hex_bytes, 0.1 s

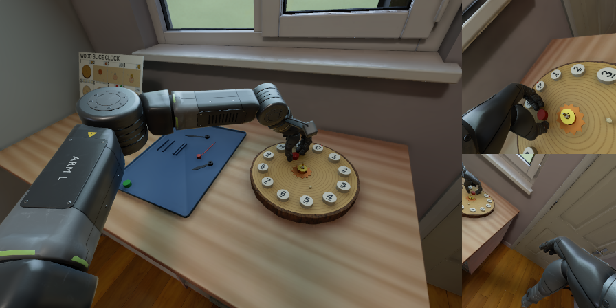R 431 105 -88, 0 100 1, 47 -1 88, 96, tips 15 -12 123, 21 106 124, 4 106 125, -13 107 122, -28 104 102. L 152 419 473, 0 100 0, -80 0 -60, 30, tips 15 -23 125, 24 -68 125, 6 -68 125, -10 -42 58, -22 -41 52. Base. Head 29 30. Camera 466, -6 65 76, 100 10 0

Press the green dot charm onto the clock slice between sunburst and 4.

8008008008008008000008008008008008008008008008008008008008008008008048047F3800800800AE480080080080080080080080080080080981C805806816800800800800800
